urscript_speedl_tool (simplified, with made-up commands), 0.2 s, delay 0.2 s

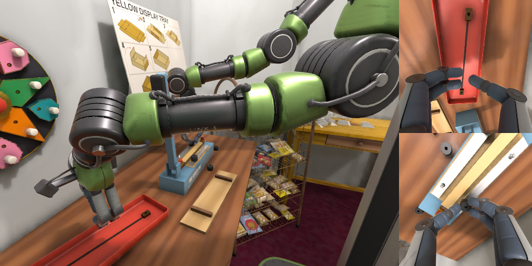R -23 297 718, -5 100 -2, -89 -6 -45, 13, tips 0 -17 144, 12 13 145, -12 13 145. L -196 304 318, -5 100 4, -75 -7 65, 9, tips 0 14 129, 12 -13 131, -12 -13 131. Base. Camera 382, 1 35 94, 100 -2 0

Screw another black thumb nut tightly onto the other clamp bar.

right: speedl(in_tool([0.004, -0.002, 0.000, 0.00, -0.11, 1.96]), a=5)
right: rq_move(255)
right: set_thumb([0.000, -0.021, 0.015])
right: set_index([0.000, 0.010, 0.008])
right: set_middle([0.000, 0.004, 0.005])
left: speedl(in_tool([0.000, 0.000, 0.000, 0.00, 0.00, 0.00]), a=5)
left: rq_move(237)
left: set_thumb([0.000, 0.000, 0.000])
left: set_index([0.000, 0.000, 0.000])
left: set_middle([0.000, 0.000, 0.000])
set_base([0.000, 0.000, 0.00])
